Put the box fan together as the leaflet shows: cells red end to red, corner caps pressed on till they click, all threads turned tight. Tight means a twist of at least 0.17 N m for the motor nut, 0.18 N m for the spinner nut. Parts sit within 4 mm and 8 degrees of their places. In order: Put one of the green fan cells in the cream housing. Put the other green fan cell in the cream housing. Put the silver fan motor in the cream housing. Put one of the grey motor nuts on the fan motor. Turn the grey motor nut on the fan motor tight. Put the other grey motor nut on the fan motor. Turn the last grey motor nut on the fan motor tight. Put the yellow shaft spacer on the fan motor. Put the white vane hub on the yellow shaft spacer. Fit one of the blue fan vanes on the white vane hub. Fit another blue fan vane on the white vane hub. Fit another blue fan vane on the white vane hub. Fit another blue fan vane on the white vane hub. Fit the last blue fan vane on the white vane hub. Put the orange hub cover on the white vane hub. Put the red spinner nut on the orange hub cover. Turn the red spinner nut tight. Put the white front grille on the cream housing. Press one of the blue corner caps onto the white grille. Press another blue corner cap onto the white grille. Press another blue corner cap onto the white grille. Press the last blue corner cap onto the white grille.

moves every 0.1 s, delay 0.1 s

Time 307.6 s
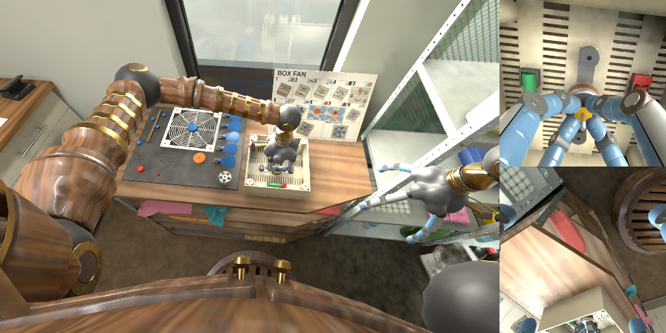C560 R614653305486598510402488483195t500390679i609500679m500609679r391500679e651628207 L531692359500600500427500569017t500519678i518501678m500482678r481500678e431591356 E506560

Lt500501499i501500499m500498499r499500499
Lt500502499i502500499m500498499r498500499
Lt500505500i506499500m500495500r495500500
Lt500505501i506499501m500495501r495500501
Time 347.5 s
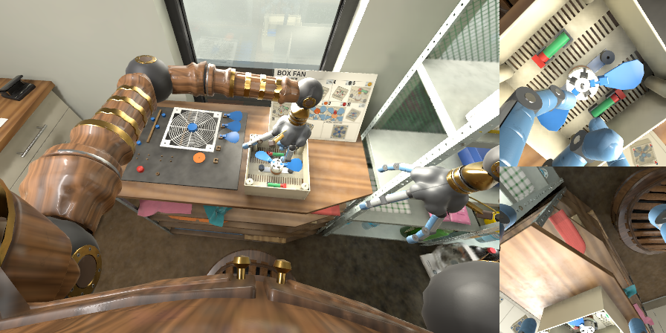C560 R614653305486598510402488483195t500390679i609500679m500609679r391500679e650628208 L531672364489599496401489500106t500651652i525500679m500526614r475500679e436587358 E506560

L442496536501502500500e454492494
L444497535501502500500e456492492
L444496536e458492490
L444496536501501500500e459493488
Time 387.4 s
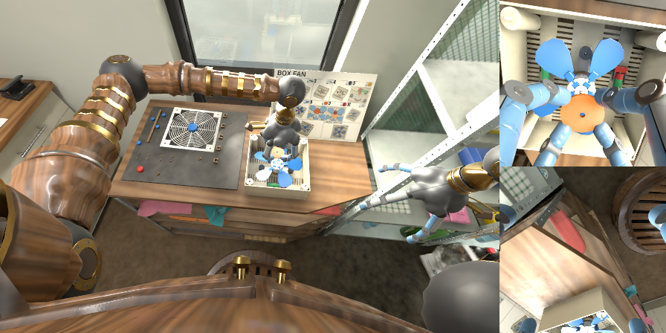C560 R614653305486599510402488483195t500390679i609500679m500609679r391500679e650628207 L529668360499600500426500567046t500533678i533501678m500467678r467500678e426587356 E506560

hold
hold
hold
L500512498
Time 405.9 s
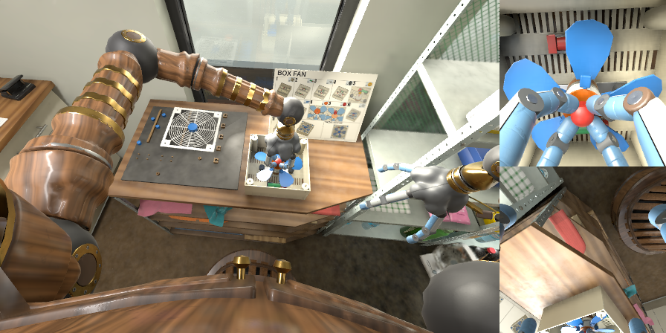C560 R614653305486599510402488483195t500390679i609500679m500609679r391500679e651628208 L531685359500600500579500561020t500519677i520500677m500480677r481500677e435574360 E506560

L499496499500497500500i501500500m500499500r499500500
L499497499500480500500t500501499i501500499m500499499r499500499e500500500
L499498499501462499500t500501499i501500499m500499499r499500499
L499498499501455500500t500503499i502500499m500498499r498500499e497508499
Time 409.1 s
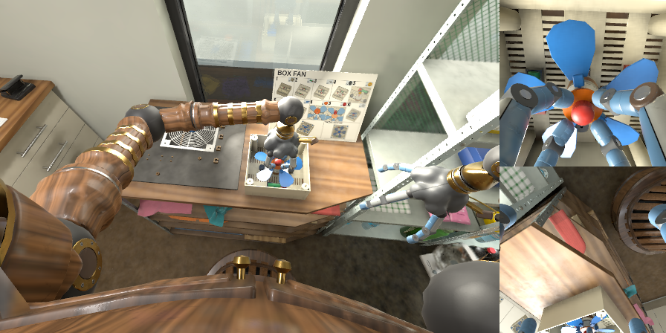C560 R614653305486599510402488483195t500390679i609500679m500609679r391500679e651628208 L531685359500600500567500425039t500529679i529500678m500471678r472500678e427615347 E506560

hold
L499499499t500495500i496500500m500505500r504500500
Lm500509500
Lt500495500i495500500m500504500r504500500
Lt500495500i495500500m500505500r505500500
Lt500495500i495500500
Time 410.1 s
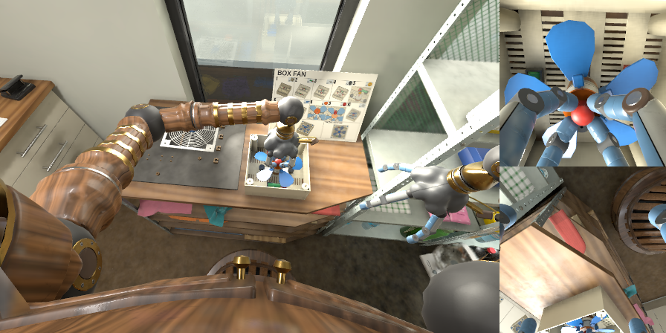C560 R614653305486598510402488483195t500390679i609500679m500609679r391500679e651628207 L531685359500600500566500425022t500521679i521500678m500479678r479500678e427615347 E506560

Li488500494r511500494
L499498499500512500500t500490495i486500493m500515492r513500493e501491504
L499498499500532500500t500489494i485500492m500516491r515500492
L499498499500545500500e501479510
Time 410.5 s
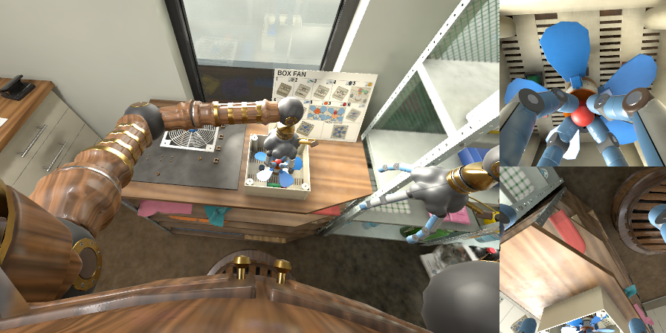C560 R614653305486599510402488483195t500390679i609500679m500609679r391500679e651628207 L531685359500600500554500416021t500520678i520500678m500480678r479500677e427614347 E506560

L499498499500549500500
L499498499500549500500e502479509
L499498499500548500500
L499498499500547500500e502480508
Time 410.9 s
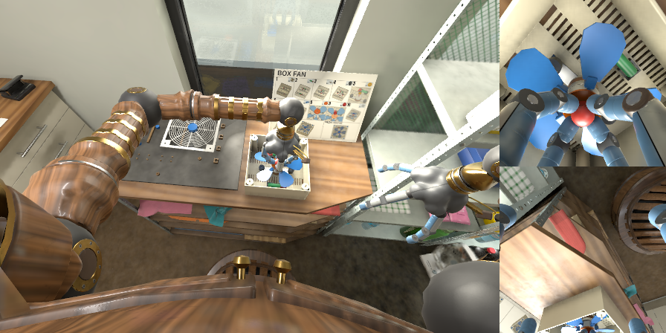C560 R614653305486598510402488483195t500390679i609500679m500609679r391500679e651628207 L531685359500600500482500402021t500520678i520500677m500480678r479500677e428605351 E506560

L499498499500547500500r515499492
L499499499500547500500
L499499499500546500500m501516491e503485505
L499499499500546500500
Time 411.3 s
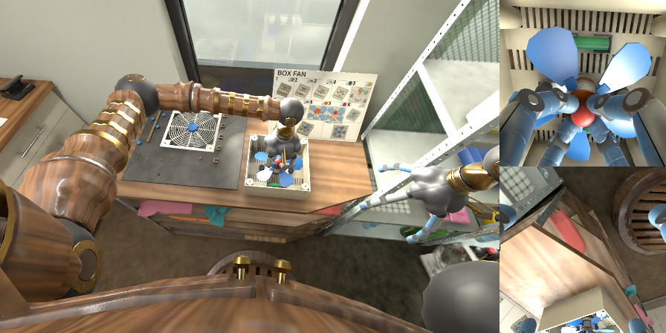C560 R614653305486598510402488483195t500390679i609500679m500609679r391500679e651628207 L531685359500600501421500439021t500520678i520500677m499480678r479500677e428597354 E506560

L499499499500547500500e505484505
L499499499499547500500
L499499499500547500500e505485504
L499499499500547500500
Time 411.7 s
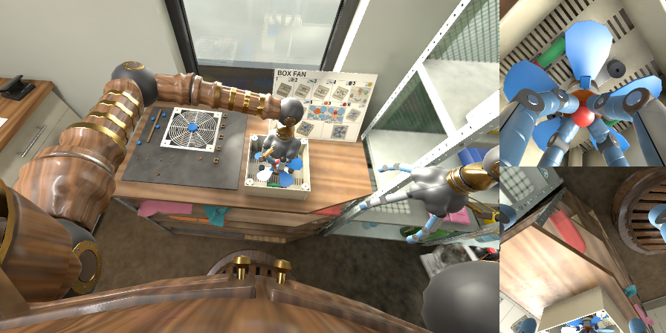C560 R614653305486599510402488483195t500390679i609500679m500609679r391500679e651628207 L531685359500600500400500507021t500520678i520500677m499480678r479500677e430590356 E506560

L499499499500547500500e507486504
L499499499500547500500
L499499499500547500500
L499499499500547500500e504489502
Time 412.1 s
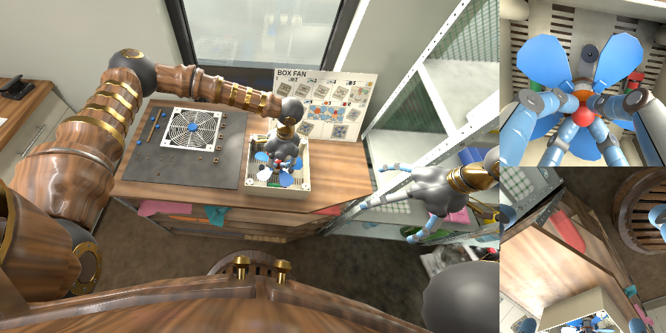C560 R614653305486598510402488483195t500390679i609500679m500609679r391500679e651628207 L531685359500600500431500572021t500520678i520500677m499480678r479500677e431584358 E506560

L499499499500547500500
L499499499500547500500t500489494i485502492m502517491r515498492e506489502
L499499499500547500500
L499499499500547500500e506489502
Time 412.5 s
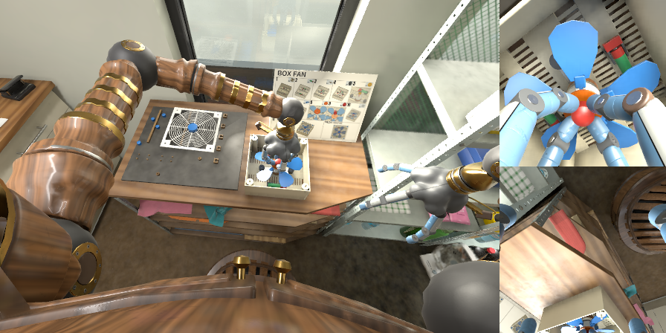C560 R614653305486598510402488483195t500390679i609500679m500609679r391500679e651628207 L531686359500600500497500600021t500520678i520500677m500480678r480500677e433579359 E506560

L499499499500546500500
L499499499500546500500
L499499499500536500500e504493501
L499499499500517500500
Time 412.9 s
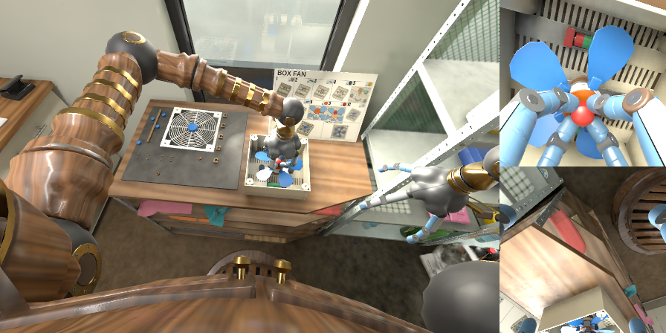C560 R614653305486598510402488483195t500390679i609500679m500609679r391500679e651628207 L531685359500600500563500578021t500520678i520501677m500480678r480500677e435575359 E506560

hold
Li485501492r514499493
hold
Lt500494497i492500496m500509496r507500497
L499498499t500499500i499500500m500501500r501500500
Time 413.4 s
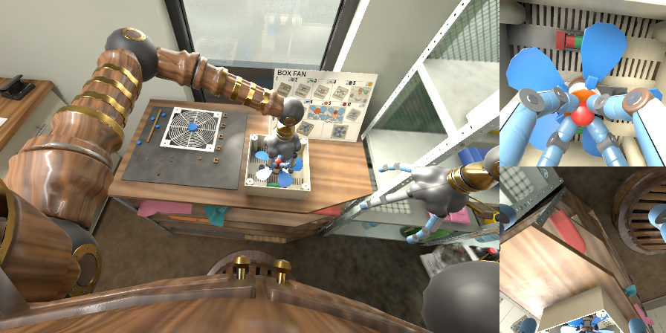C560 R614653305486599510402488483195t500390679i609500679m500609679r391500679e651628207 L531685359500600500569500573021t500520678i520501677m501480678r480500677e435573360 E506560

L499497499t500501500i501500500m500499500r499500500
Lt500501499i501500499m500499499r499500499
L499498499500489499500t500502499i501500499m500498499r498500499
L499498499500470499500t500502499i502500499m500498499r498500499
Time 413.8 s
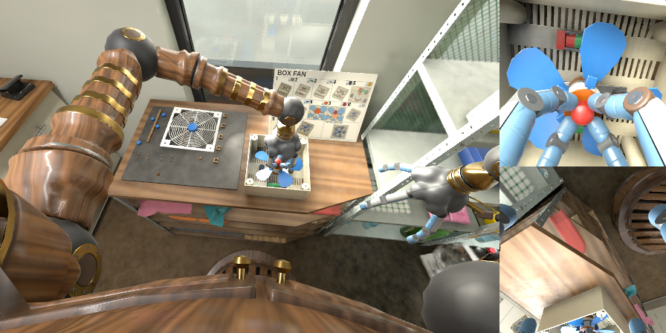C560 R614653305486598510402488483195t500390679i609500679m500609679r391500679e651628207 L531685359500600500569500573025t500522678i523501678m500478678r478500678e435573360 E506560

L499498499500457500500t500506500i505500500m500494500r494500500e499508499
L499499499500453500500t500505501i506500501r494500501
L499500499500453500500m500496501e500508499
L499500499500453500500i502499501r498500501
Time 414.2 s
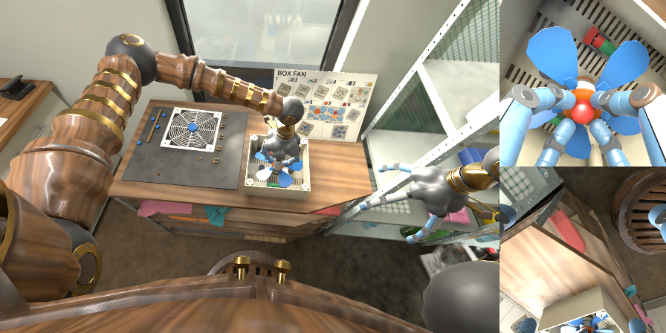C560 R614653305486598510402488483195t500390679i609500679m500609679r391500679e651628207 L531684359500600500517500599035t500528678i527501678m501473678r473500677e433577359 E506560

L499499499500453500500
L499500499500453500500t500501500e498512498
L499500500500454500500
L499499499500454500500e498511498
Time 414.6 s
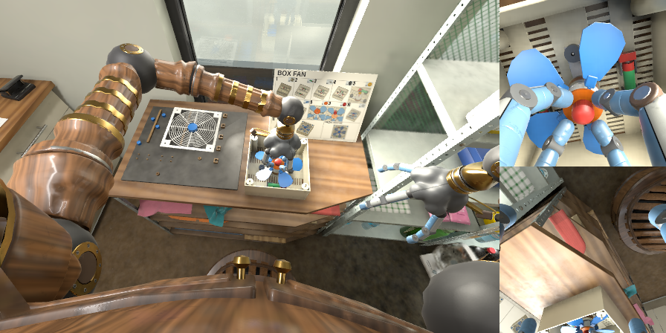C560 R614653305486598510402488483195t500390679i609500679m500609679r391500679e651628207 L531685359500600500446500584038t500529679i529500679m501471678r471500678e432581358 E506560

L499499499501453500500
L499499499500453500500e498514497
L499500499500453500500
L499499499500453500500e499513497
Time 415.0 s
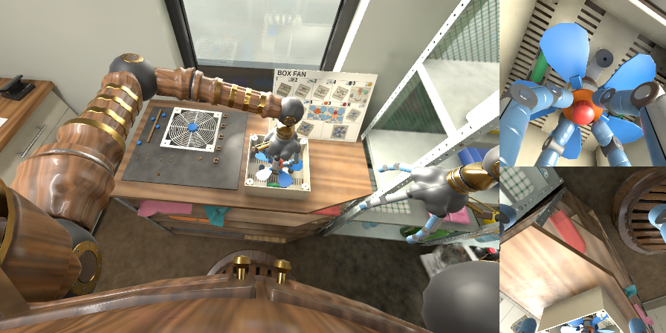C560 R614653305486598510402488483195t500390679i609500679m500609679r391500679e651628207 L531685359500600500404500527039t500529679i529500679m501471678r471500678e430587357 E506560

L499500499500454500500
L499499500500454500500e498514496
L499500499500453500500
L499499499501453500500e497516495
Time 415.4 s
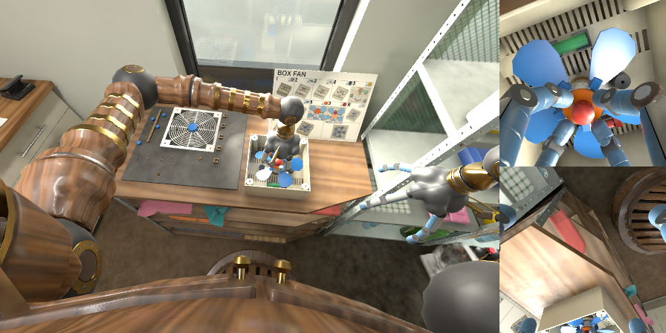C560 R614653305486598510402488483195t500390679i609500679m500609679r391500679e651628207 L531685359500600500410500456039t500529679i529500679m501471678r471500678e429593355 E506560

L499500498501453500500
L499499499500453500500e499515495
L499499499500454500500
L499500499501453500500e499518493
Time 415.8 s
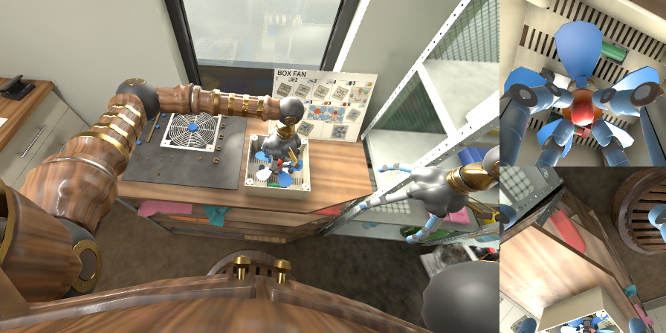C560 R614653305486598510402488483195t500390679i609500679m500609679r391500679e651628207 L531684359500600500464500407039t500529679i529500679m501471678r471500678e428600353 E506560

L499500499501452500500
L499500499500451500500e500520492
L499500499500451499500
L499500500501462500500e501515493
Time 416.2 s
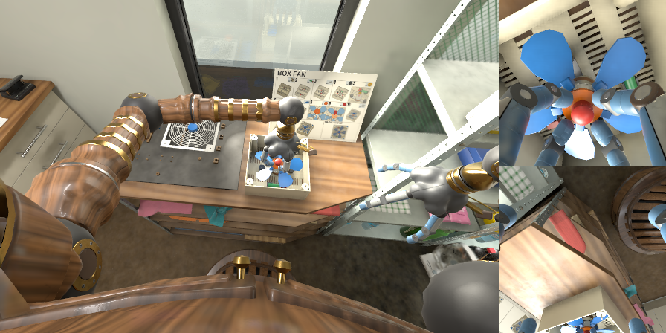C560 R614653305486598510402488483195t500390679i609500679m500609679r391500679e651628207 L531685359500600500537500407039t500529679i529500679m501471678r471500678e427609350 E506560

L499500499501483500500
hold
L499499499500500500500
L499499499
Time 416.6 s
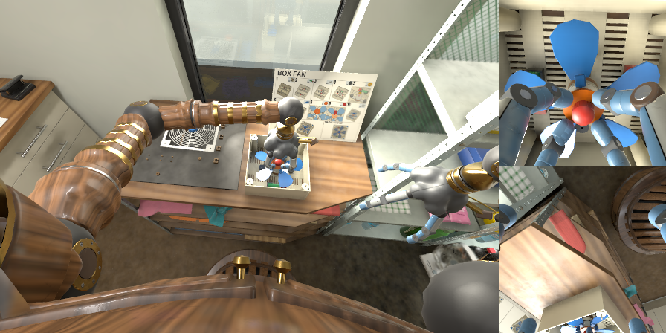C560 R614653305486598510402488483195t500390679i609500679m500609679r391500679e651628207 L531685359500600500566500425039t500529679i529500679m501471678r471500678e427613347 E506560

hold
Lt500495500i495500500m499504500r504500500
Lt500490500r509500500
Lt500495500i495500500m500504500r504500500
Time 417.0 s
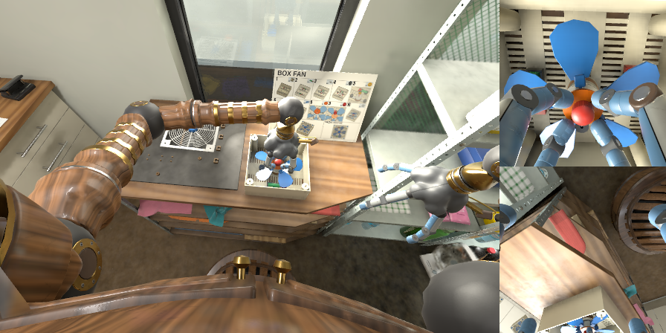C560 R614653305486598510402488483195t500390679i609500679m500609679r391500679e651628207 L531685359500600500567500425034t500526679i527500679m500473679r473500679e427613348 E506560

Lt500495500i495500500m500504500r505500500
Lt500500499i495500500m500504500r504500500
Lt500501500m500504500
Lt500496498i494500497m500505497r505500497
Lt500491496i489500493m500510494r510500493
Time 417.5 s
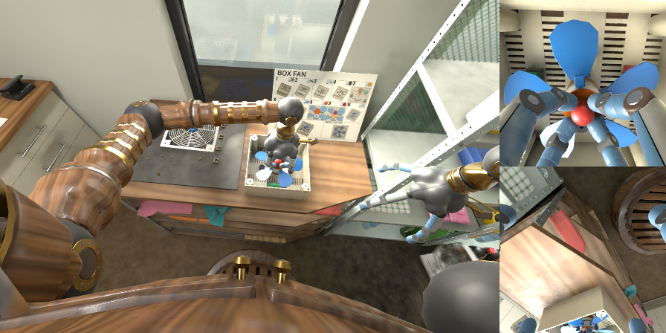C560 R614653305486598510402488483195t500390679i609500679m500609679r391500679e651628207 L531685359500600500566500425026t500523679i522500680m500478679r478500679e427613348 E506560

Lt500490495i487500492m500511493r512500492
Lt500493496i490500494m500509495r510500494
Lr510500495
Lt500492496i489500494m500510495r511500494
L499498499500512500500i488500494m500511495r512500494
